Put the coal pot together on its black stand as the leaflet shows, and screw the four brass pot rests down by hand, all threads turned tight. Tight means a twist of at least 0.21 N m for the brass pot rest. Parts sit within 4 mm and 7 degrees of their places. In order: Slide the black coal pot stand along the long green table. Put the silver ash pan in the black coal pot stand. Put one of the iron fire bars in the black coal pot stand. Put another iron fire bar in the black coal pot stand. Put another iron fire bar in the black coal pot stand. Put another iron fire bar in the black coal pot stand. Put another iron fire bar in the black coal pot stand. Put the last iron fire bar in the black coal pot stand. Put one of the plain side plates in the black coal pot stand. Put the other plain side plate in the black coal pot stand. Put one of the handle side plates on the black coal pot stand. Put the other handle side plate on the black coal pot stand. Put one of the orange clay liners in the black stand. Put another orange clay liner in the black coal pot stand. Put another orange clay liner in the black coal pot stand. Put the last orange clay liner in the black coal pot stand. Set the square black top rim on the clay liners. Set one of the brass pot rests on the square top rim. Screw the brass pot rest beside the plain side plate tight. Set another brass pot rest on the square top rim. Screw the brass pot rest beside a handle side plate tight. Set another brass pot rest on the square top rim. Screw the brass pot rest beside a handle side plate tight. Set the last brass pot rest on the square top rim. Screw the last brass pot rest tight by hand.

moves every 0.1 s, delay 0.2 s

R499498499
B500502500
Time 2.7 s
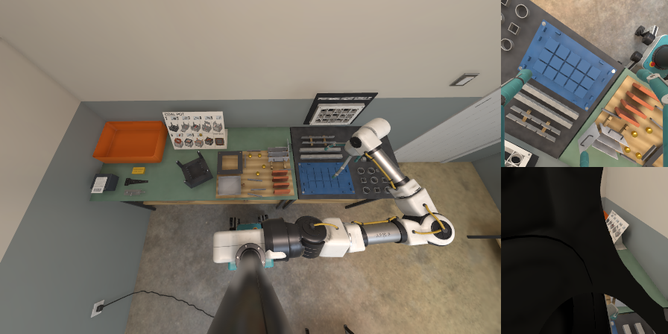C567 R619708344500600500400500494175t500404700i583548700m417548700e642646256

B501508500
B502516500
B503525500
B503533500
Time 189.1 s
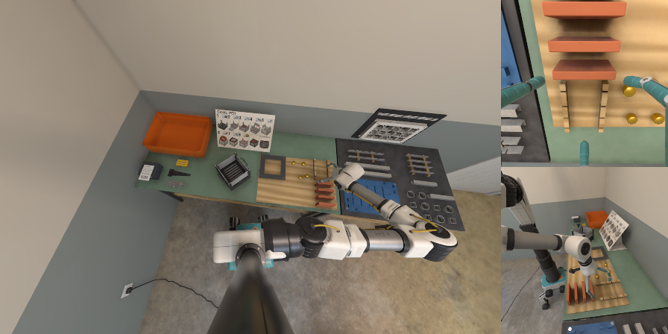C567 R629768343502597525419487558136t500425700i565537700m436537700e642649248

hold
hold
Rt500502500i498499500m502499500
Rt500508500i493496500m507496500
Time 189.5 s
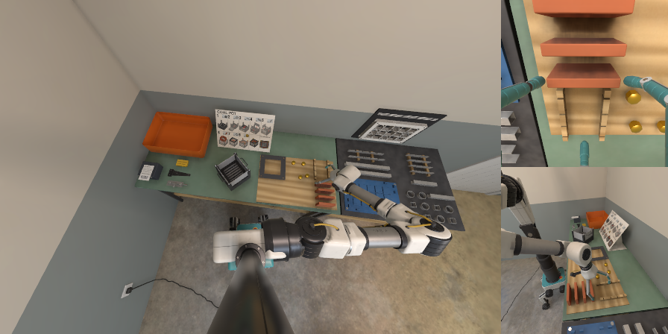C567 R629773343502597525419487558136t500425700i565537700m436537700e642650250

R499499499t500511500i490495500m510494500
Rt500511500i490495500m510494500
Rt500501500i498498500m501499500
Rt500504501i493493501m504498501
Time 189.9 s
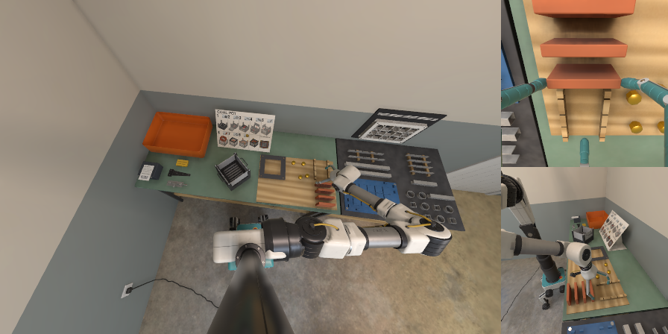C567 R629773343503597525419487558120t500432699i558535700m444532700e642650250

Rt500509501i488489501m509495501
Rt500511500i487490500m510494500
Rt500515500i485488500m510494499
Ri485486500
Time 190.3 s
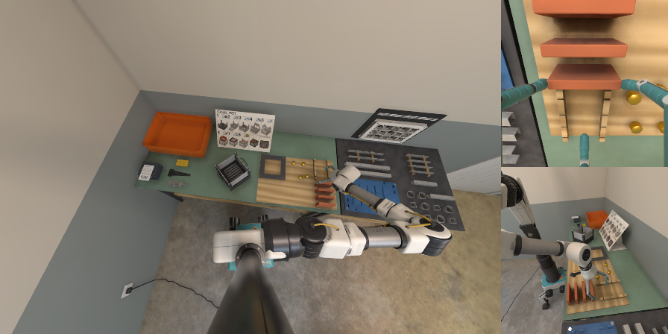C567 R629773343503597525419487558113t500433700i556535700m453527701e642650250

Ri487484500
Ri488483500
hold
hold
R499492499
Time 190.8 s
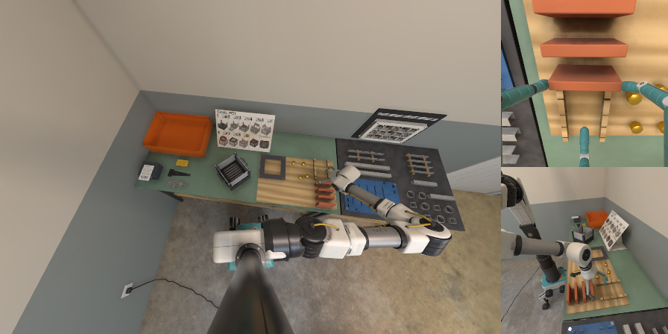C567 R629773343503597526419487558106t500435699i555536700m460523700e642650250

R498484499
R496473502e500497490
R490466506500499500500i488482500e501499489
R477461516500497500500e499502501
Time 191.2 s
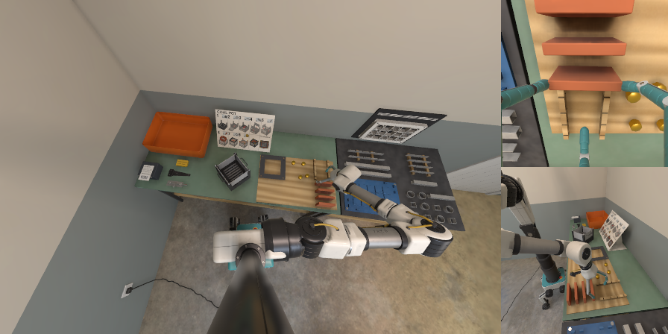C567 R628770343503597526420487558106t500435699i555536700m460523700e642649248

R463461526500495500500e500506514
R450465534500494500500
R443468539500493500500
R439472538500493500500
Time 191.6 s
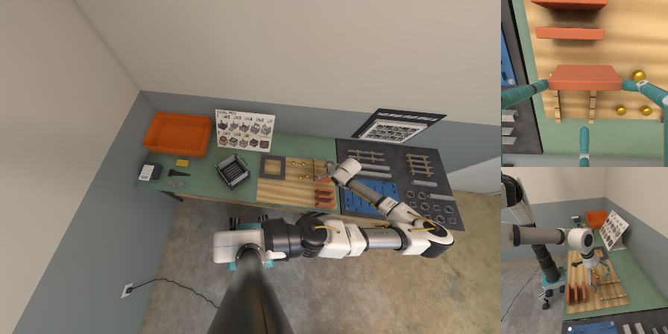C567 R619758351501597526417486554106t500435699i556535700m460523700e642651251

R436474537500492500500
R433476535500492500500
R432477534500491500500
R431479532500491500500
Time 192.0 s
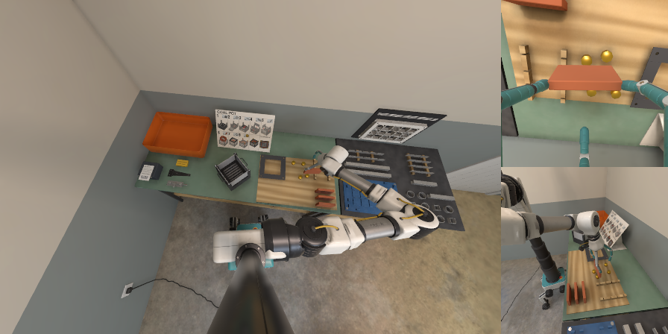C567 R599750363499597526413487547106t500435699i556535700m460523700e641656266

R430480530500491500500i488482500e481511557
R429481528500491500500e478509557
R428482526500491500500e476507555
R427483523501491500500e472506555
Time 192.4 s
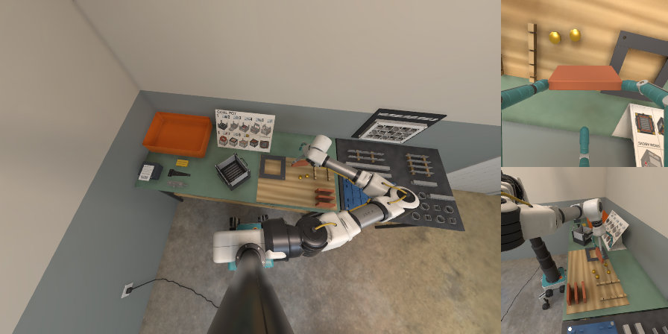C567 R577744374497597526408487538106t500435699i557535700m460523700e635661284

R426483521501491500500
R425484518500491500500
R424485516500491500500
R424486514500490500500
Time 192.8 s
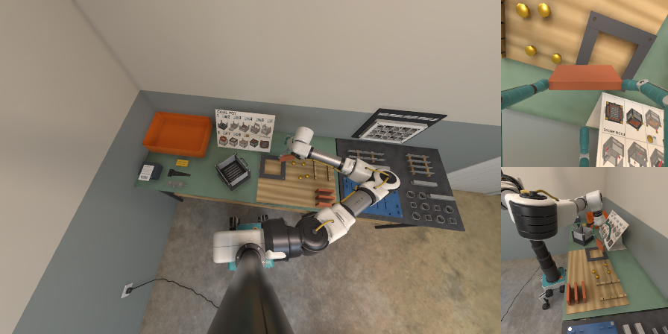C567 R553739381494596526405487528106t500435699i557535700m460523700e626662303

R423487512501490500500
R423488509501490500500e456500543
R422489505501490500500
R422490502500490500500
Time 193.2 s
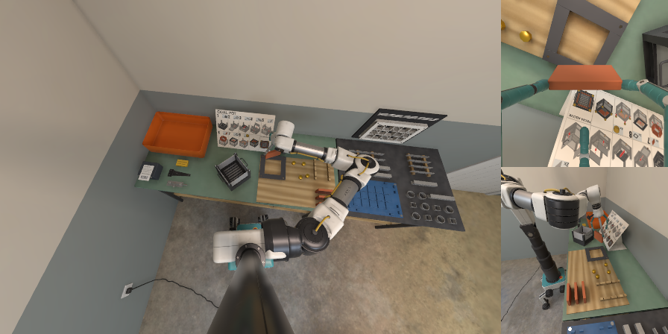C567 R529736386492596525402487518106t500435699i557535700m460523700e612664319

R422491499500490501500
R422492496500490501500
R423494493500490500500
R423496490501490500500e445500526
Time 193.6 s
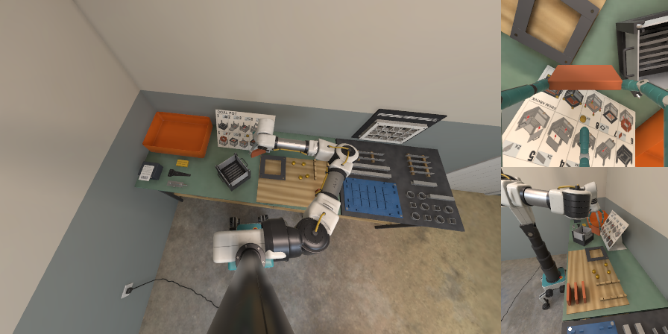C567 R504734387488596524401487507106t500435699i557535700m460523700e595665331

R423498487501490500500
R424501483501490500500
R425504479500490501500
R432510477500491501500
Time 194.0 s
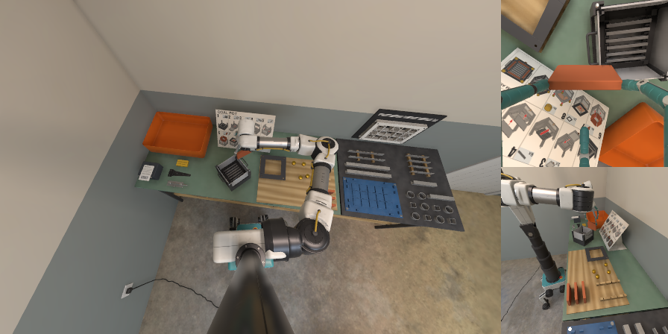C567 R479733384486596523401487495106t500435699i557535700m460523700e576665340

R441516477500492501500
R459519482
R475517488500497500500e481509501
R489511494e492505500
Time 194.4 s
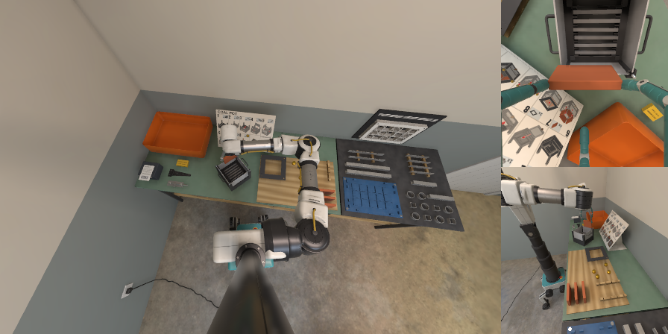C567 R460738377484596522402486486106t500435699i557535700m460523700e561669343

Re497502500
hold
R499499498
hold
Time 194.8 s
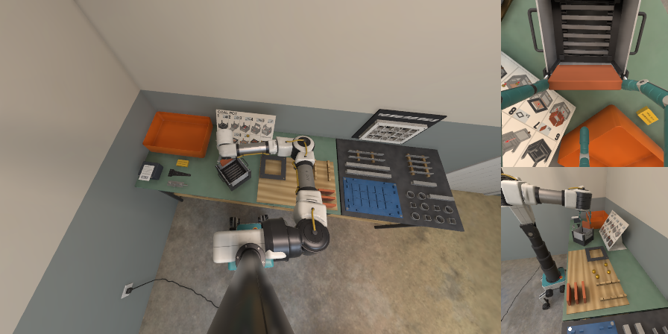C567 R457741376483596521402486485106t500435699i557535700m460523700e559670343

hold
hold
hold
R499499498
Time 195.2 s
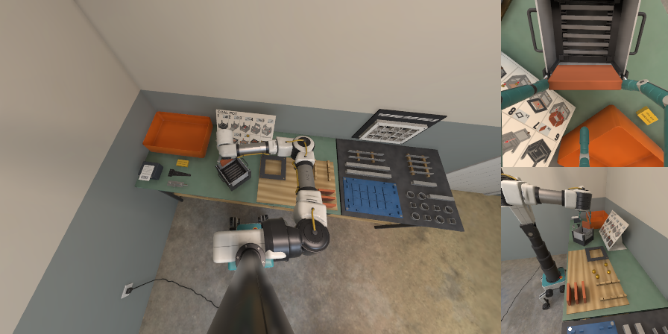C567 R457741376483596521402486485106t500435699i557535700m460523700e559670343

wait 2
R499504498
R499510498501501501500
R499519498502501502500
R499525499503501502500
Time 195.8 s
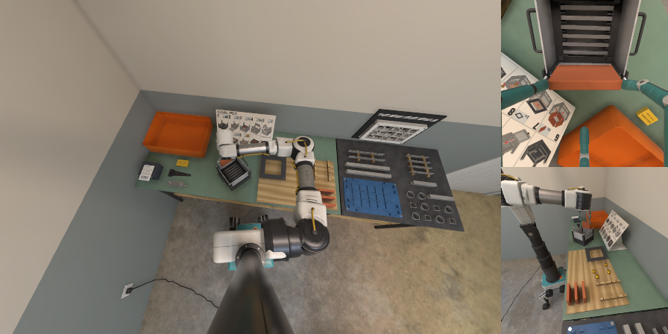C567 R457743375483596522402486485106t500435699i557535700m460523700e559671343

R499528499503501502500
R498529499502501502500
R498526500
R498523500
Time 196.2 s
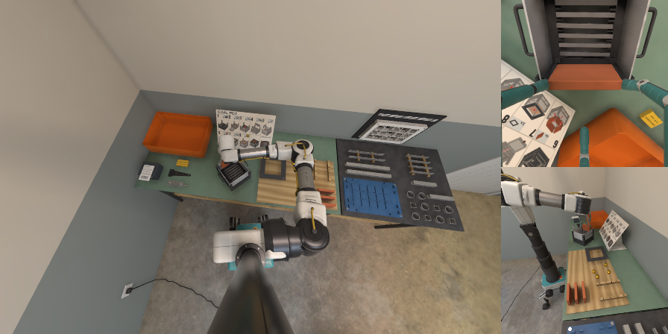C567 R456752376481595525402484486106t500435699i557535700m460523700e560677341

R498518500499500499500
R498513499498500498500
R498507500497500498500e493497502
R498504500497500498500e493496502
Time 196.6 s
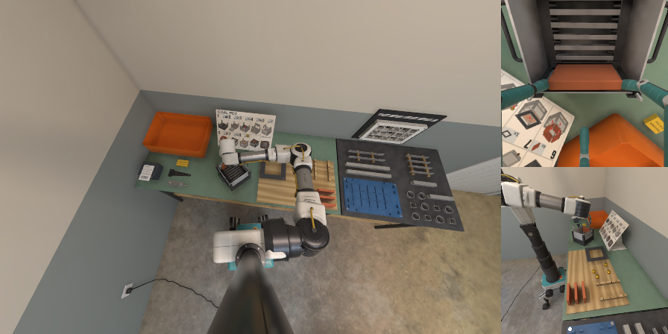C567 R456759376481595524402484487106t500435699i557535700m460523700e559681340

hold
R499500499
hold
hold
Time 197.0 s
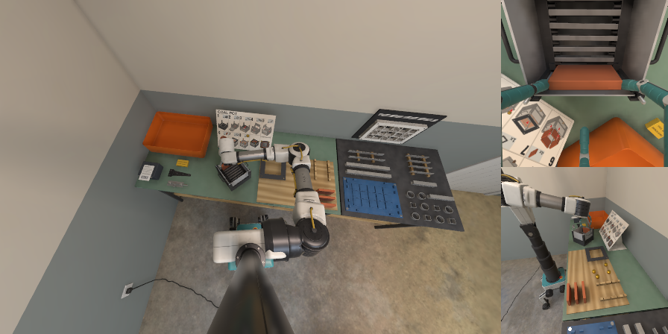C567 R456761376483596522402485487106t500435699i557535700m460523700e557680341

Rt500510500i490488500
R499498499t500503500i497496500
Rt500499500i501500500
R499497499t500499500i501500500m499501500
R499492499t500498500i501500500m498501500
R500486499t500498500i501501500m497502500
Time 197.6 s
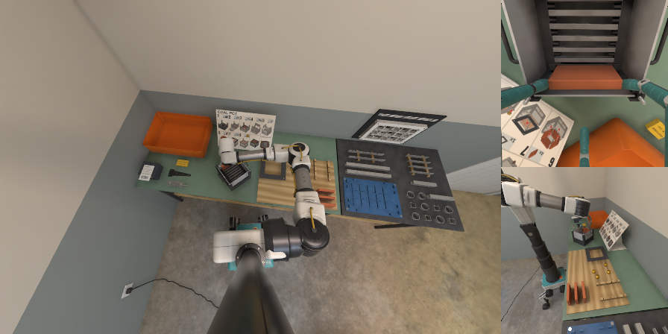C567 R456760376483596522402485487109t500433699i559536699m460523700e557680341

R502479500t500495500i505502500m493504500
R506475503t500498500i503501500m493504500
R517475511500502499500t500494500i506502500m485509500
R531478519500504499500t500493500i507503500m482510500
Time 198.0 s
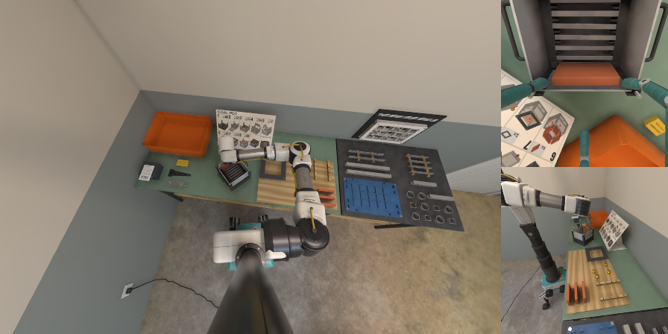C567 R457755377483596522402485487120t500429699i563537699m453527700e558678341

R547482525500506499500t500495500i505502500
R559485527500508500500t500501500i501500500
R567487526500509500500i498498500e552488490
R570489522500509500500i496498500
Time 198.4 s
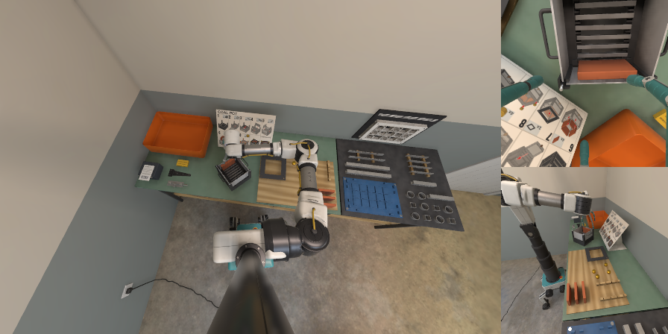C567 R470749384485596523401486493141t500423699i569540700m436537700e569674341

R572490518500509499500
R573492513499509499500
R574493509499510499500
R574495505500510500500e554491473
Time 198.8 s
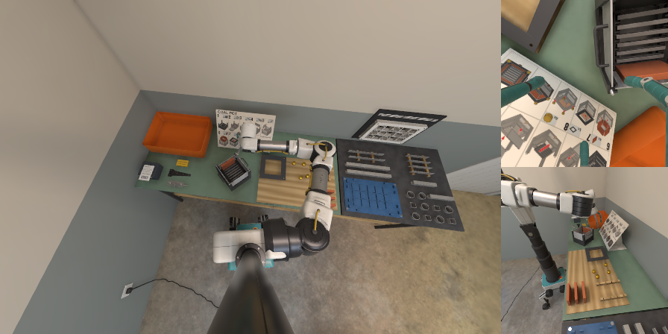C567 R493746391487596524401486503137t500425699i565538700m436537700e586670335

R575496500500510500500
R575496496500510500500
R574497491500510499500
R574498488500510499500
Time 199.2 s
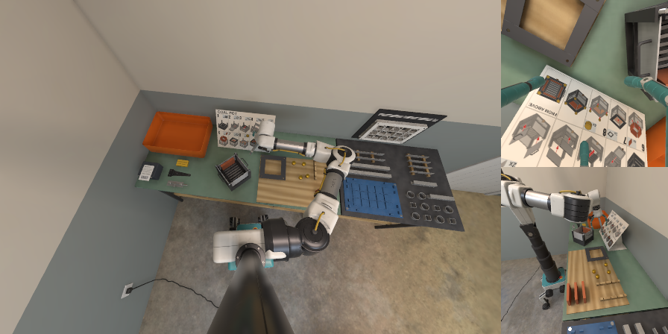C567 R518745392489596525402485514137t500425699i565538700m436537700e603668326

R573499484499509499500
R573499480499509499500
R572500477499509499500e544488450
R571500474500509499500
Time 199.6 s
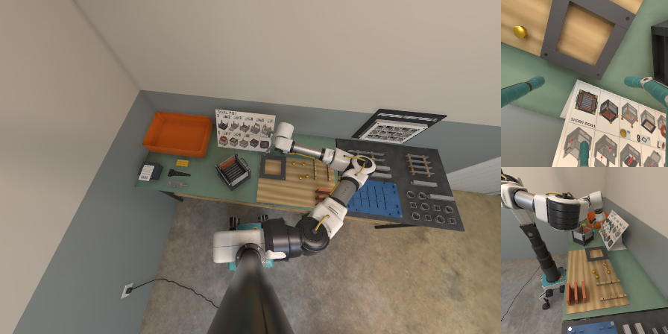C567 R542744388493596526404486525137t500425699i565538700m436537700e619666312

R570501471500509500500
R569502468500509500500
R567503465500509500500
R566503462499509499500
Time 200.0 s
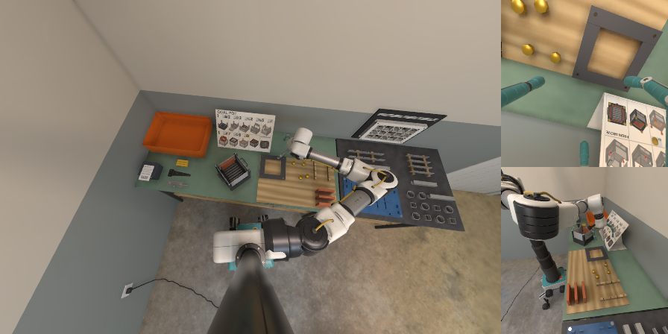C567 R566745379495596526407486534137t500425699i565538700m436537700e631662294

R564504460499508499500
R563505458499508499500
R562506456500508500500
R561506454500508500500
